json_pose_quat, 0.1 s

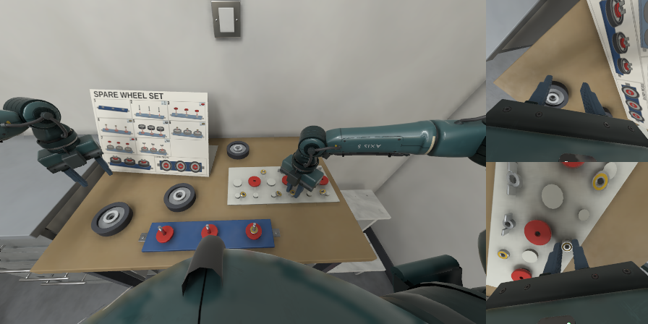R 394 -235 31, 0 1 -100, -84 -54 0, 21. L 501 372 105, 0 0 -100, 54 -84 0, 55. Base. Head -10 45. Camera 110 -14 484, 70 -12 -70, -17 -99 0
{"right": {"position": [0.394, -0.235, 0.031], "rotation": [0.002, -0.877, 0.480, 0.003], "gripper": 0.021}, "left": {"position": [0.501, 0.372, 0.105], "rotation": [0.002, 0.960, 0.280, -0.003], "gripper": 0.055}, "base": [0.000, 0.000, 0.000], "head": [-0.172, 0.781]}

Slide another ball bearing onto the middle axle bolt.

{"right": {"position": [0.394, -0.234, 0.057], "rotation": [0.003, -0.877, 0.480, 0.003], "gripper": 0.000}, "left": {"position": [0.501, 0.373, 0.105]}}
